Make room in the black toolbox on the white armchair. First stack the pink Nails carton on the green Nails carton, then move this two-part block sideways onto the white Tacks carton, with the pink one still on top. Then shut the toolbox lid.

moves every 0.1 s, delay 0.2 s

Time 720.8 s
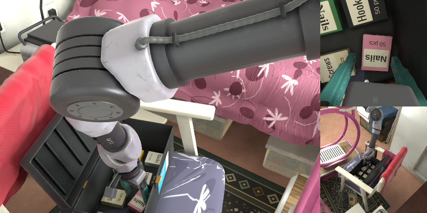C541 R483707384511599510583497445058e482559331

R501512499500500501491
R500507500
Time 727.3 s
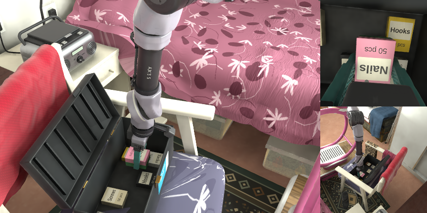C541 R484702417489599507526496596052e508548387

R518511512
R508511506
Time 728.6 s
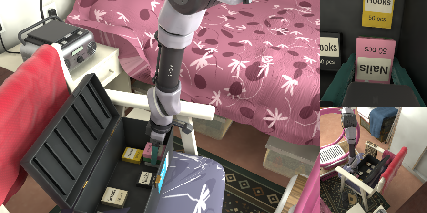C541 R496707424489599507527496596052e520552395

R502505501501500501506
R501503501
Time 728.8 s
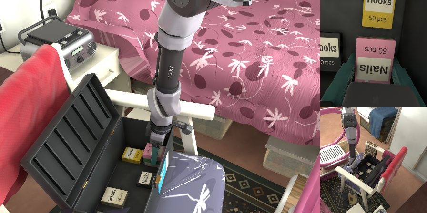C541 R496708424489599507527496596052e520553394

hold
hold
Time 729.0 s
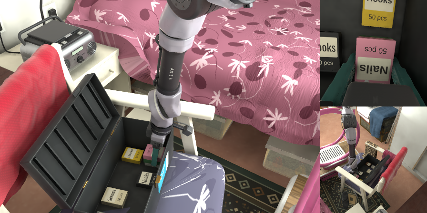C541 R496709424488599508527496596052e521554394

hold
hold
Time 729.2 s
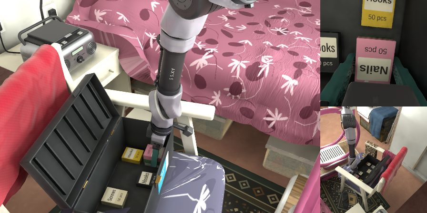C541 R496709424488599508527495596058e521555394

hold
hold
R501501501
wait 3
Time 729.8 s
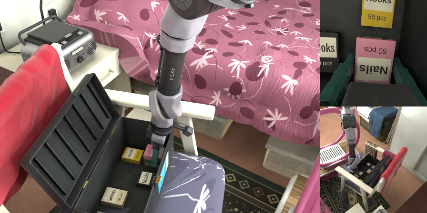C541 R496709425488599508527495596058e521555395

R501494500
R500485500
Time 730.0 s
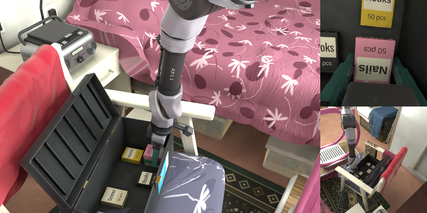C541 R496709425488599508527495596058e521555395

R499473501
R498462499
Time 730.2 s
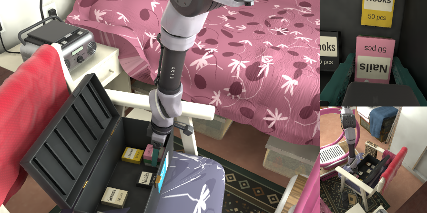C541 R496707425488599508527495596058e521554395

R496452498
R492447496
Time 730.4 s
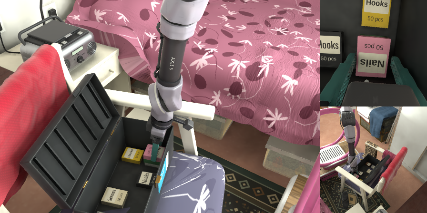C541 R496700425488599508527495596058e521547397

R486446496499500500500
R480447496
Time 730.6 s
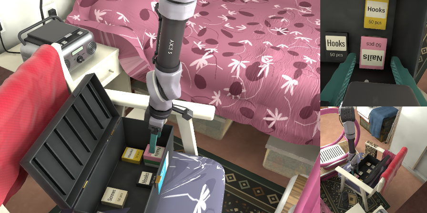C541 R494689424488599508527495596058e520536399

R475449497499500501500
R470450498499499502500
